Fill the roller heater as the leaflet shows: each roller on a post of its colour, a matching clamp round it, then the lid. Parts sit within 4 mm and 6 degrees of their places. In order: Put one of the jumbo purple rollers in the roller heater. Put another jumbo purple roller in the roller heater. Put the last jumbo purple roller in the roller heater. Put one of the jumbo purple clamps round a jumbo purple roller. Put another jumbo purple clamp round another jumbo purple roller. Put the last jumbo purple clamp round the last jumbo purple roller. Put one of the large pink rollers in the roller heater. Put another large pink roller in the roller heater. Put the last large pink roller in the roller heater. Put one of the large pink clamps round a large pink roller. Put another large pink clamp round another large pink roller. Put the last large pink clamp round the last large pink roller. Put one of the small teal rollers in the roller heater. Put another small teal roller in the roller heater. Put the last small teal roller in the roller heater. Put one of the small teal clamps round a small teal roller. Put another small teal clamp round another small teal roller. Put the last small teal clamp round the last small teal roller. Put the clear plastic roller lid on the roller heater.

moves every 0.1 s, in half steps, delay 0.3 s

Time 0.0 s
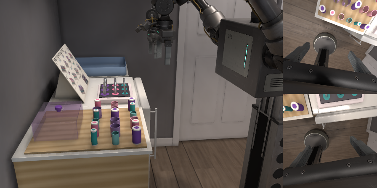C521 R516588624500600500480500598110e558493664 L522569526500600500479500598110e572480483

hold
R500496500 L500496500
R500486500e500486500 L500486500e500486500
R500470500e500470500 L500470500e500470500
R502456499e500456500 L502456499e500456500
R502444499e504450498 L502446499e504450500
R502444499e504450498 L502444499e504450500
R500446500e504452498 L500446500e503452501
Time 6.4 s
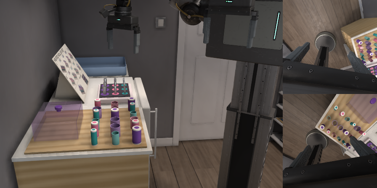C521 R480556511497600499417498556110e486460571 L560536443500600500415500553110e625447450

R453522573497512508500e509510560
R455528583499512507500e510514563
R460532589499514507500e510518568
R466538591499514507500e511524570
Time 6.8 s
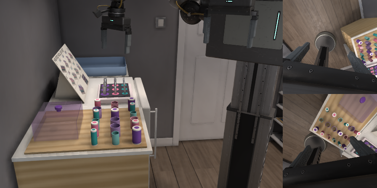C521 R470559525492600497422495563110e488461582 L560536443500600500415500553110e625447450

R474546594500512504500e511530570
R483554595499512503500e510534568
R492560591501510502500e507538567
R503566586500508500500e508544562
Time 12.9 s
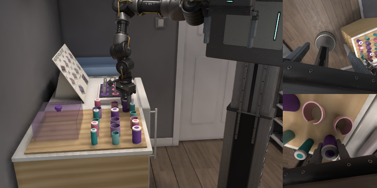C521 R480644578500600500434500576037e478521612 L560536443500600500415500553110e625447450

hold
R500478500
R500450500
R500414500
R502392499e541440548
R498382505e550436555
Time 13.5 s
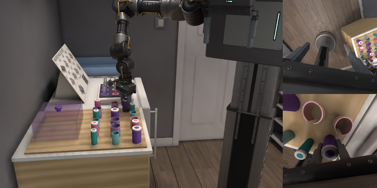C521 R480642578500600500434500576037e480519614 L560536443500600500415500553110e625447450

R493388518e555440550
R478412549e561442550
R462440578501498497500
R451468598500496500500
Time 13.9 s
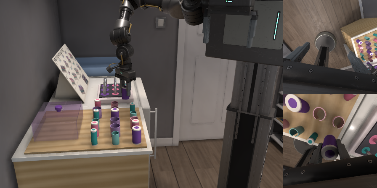C521 R479621579499600500434500576037e489506623 L560536443500600500415500553110e625446450

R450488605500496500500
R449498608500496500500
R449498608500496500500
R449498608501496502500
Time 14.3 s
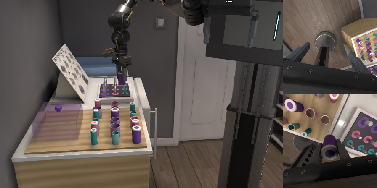C521 R472611594500600500433500574037e500498630 L560536443500600500415500553110e625447450

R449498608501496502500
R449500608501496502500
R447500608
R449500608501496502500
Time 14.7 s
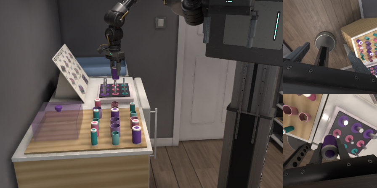C521 R462611616500600500431501572037e502496632 L560536443500600500415500553110e625447450

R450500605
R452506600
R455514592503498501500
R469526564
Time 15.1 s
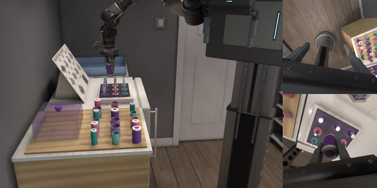C521 R452611637500600499429501571037e499499630 L560536443500600500415500553110e625447450

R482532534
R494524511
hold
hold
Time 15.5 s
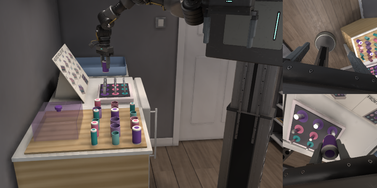C521 R444615654500600500428500570037e493508627 L560536443500600500415500553110e625447450

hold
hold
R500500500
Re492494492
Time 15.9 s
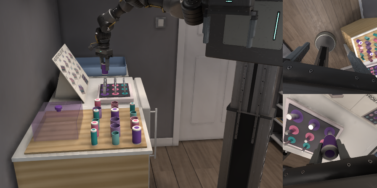C521 R444616654500600500428499570037e493509627 L560536443500600500415500553110e625447450

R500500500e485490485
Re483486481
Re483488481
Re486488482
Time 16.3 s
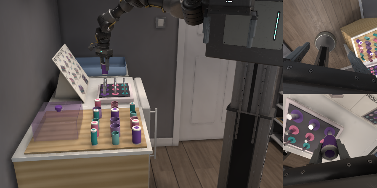C521 R444617654500600500428500570037e491508626 L560536443500600500415500553110e625447450

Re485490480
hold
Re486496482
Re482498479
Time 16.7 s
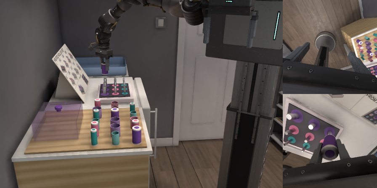C521 R444617654500600501428499570037e488506622 L560536443500600500415500553110e625447450

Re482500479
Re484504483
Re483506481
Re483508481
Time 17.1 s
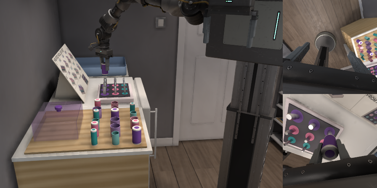C521 R444617654500600500428500570037e485505618 L560536443500600500415500553110e625447450

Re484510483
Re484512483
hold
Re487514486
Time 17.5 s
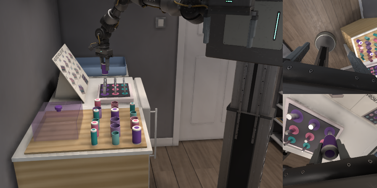C521 R444617654500600500428500570037e482507614 L560536443500600500415500553110e625447450

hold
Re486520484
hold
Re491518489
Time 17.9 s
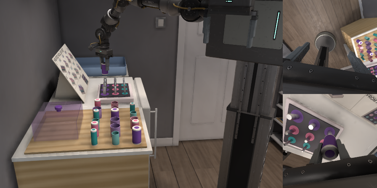C521 R444617654500600501428499570037e479509612 L560536443500600500415500553110e625447450

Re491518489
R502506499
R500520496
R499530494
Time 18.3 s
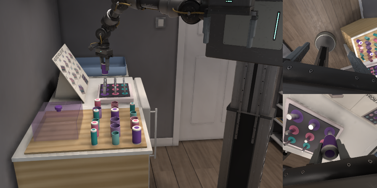C521 R444617654500600500428500570037e477512609 L560536443500600500415500553110e625447450

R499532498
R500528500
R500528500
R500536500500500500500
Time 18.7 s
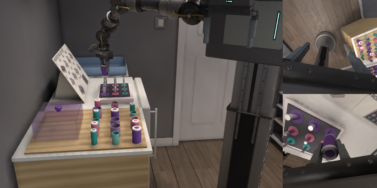C521 R444621653500600500428500570037e477516609 L560536443500600500415500553110e625447450

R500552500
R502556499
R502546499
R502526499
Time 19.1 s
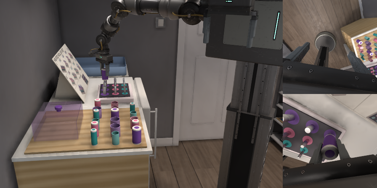C521 R444628653500600500428500570037e478523611 L560536443500600500415500553110e625447450

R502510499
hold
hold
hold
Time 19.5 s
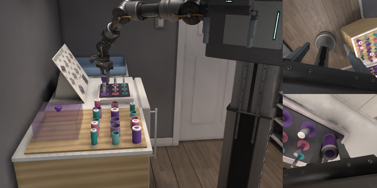C521 R444636653500600500428500570037e479528612 L560536443500600500415500553110e625447450

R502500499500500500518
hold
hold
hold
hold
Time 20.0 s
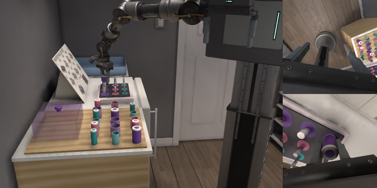C521 R444636653500600500428500570039e479528612 L560536443500600500415500553110e625447450

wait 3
R500474500
R501448497
R503418488
R508410468e481406462
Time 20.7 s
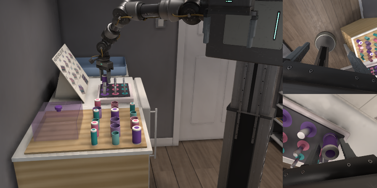C521 R444636653500600500428500570055e479527612 L560536443500600500415500553110e625447450

R515428434
R524462404
R527490388499500498500
R527500383
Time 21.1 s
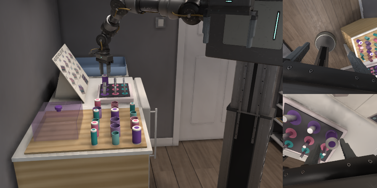C521 R445620650499600500428499570055e475509605 L560536443500600500415500553110e625447450

R528506385
R529506387e490462448
R529506387e491470449
R528506385e493472453
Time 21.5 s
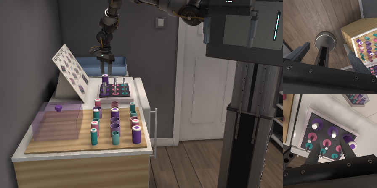C521 R450618625499600500429499570055e473496594 L560536443500600500415500553110e625447450

R528506385e495478459
R528506385e495482459
R528506385e495486459
R529506387e493490459
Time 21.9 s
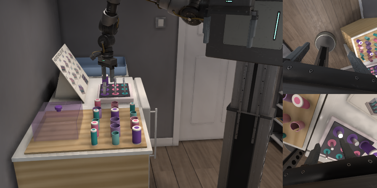C521 R455620605500600500428499570055e471491585 L560536443500600500415500553110e625447450

R528504385e492496458
R529506387e492500451
R527506383e491504445
R528508385e490510437
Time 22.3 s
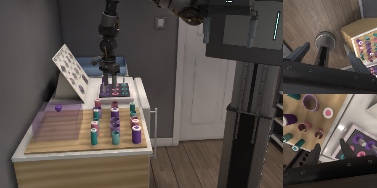C521 R460621582500600500429500570055e470489576 L560536443500600500415500553110e625447450

R527512392e489516435
R525520402e488524433
R517528429e489532446
R510532458
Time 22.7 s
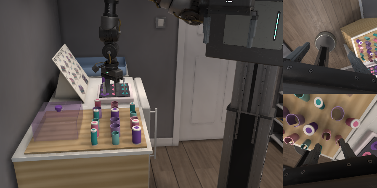C521 R466623560500600500429500570055e468491564 L560536443500600500415500553110e625447450

R504522485
hold
hold
hold
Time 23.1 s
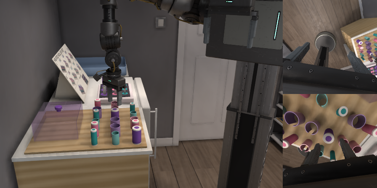C521 R469628547500600501428499570055e466496556 L560536443500600500415500553110e625447450

hold
hold
R499522498e493524514
R499544498e488548518
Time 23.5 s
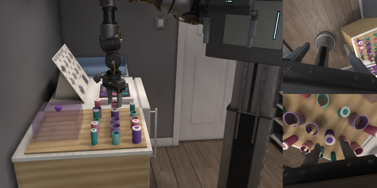C521 R469628547500600500429500570055e466496556 L560536443500600500415500553110e625447450

R498556501e488558512
R500554500e489556520
R500538500e493560575
R498516501e498542575
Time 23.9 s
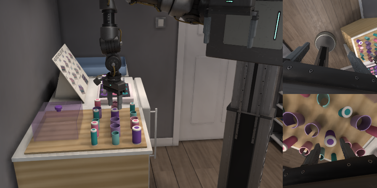C521 R469634547500600500429500570055e464504558 L560536443500600500415500553110e625447450

hold
hold
hold
hold
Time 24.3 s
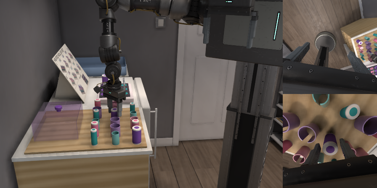C521 R468640547500600500429500570055e464512569 L560536443500600500415500553110e625447450

hold
R501500502500500500460
R501500502500500500460
R503500501500500500460
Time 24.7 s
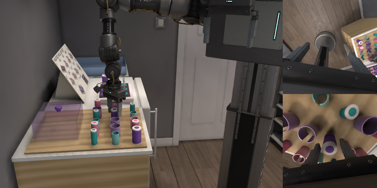C521 R468640547500600500428500570055e464512569 L560536443500600500415500553110e625447450

R502500499500500500460
R502498499500500500490
R500498500500500500490
R500500500500500500490
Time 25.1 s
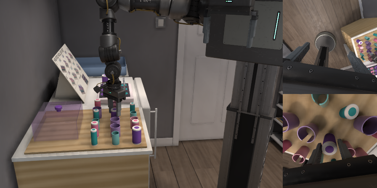C521 R468640547500600500429500570038e464512569 L560536443500600500415500553110e625447450

hold
hold
hold
hold
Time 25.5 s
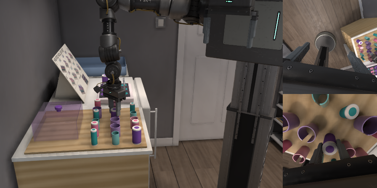C521 R468640547500600500429500570037e464512569 L560536443500600500415500553110e625447450

hold
R500474500
R500446500
R502412499e516430537
R503392501e523412533
R502380499e531398530
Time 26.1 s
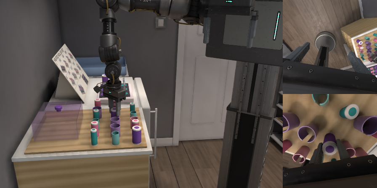C521 R468637547500600500428500570037e464508572 L560536443500600500415500553110e625447450

R501382506e537396525
R492398532e544404535
R482416564e550416550
R475448594e546440561
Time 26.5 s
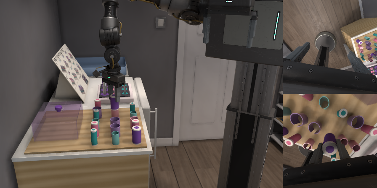C521 R468616547500600499428500570037e470490578 L560536443500600500415500553110e625447450

R472474611e538462557
R468492617e531478550
R467498615e527486543
R467500615e523490538
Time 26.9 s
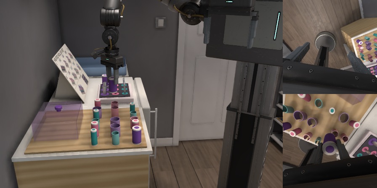C521 R465602560500600500428500570037e479477589 L560536443500600500415500553110e625447450

R470498616e519496533
R470498616e515500530
R470498616e512506527
R468500617e508512527
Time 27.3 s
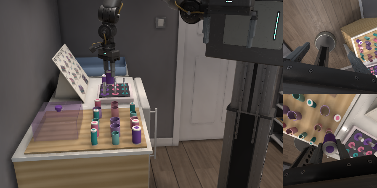C521 R459602583500600500428500570037e484475597 L560536443500600500415500553110e625447450

R468500617e505516526
R469500614e501524528
R471500613e499530527
R473506608
